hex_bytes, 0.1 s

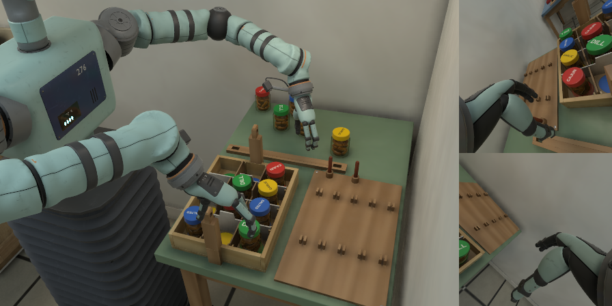R -58 555 505, 0 100 0, 93 1 -37, 81, tips 13 -10 103, 18 89 104, 3 90 105. L 137 674 892, 0 100 0, -29 0 96, 62, tips 12 -2 105, 18 -76 105, 3 -77 106. Base. Camera 1624, -6 62 78, 100 9 0

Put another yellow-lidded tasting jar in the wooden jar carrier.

8008008008008008000008008008008008008008008008006E284A80A80080E7353B1800800800800800800800800800800800800
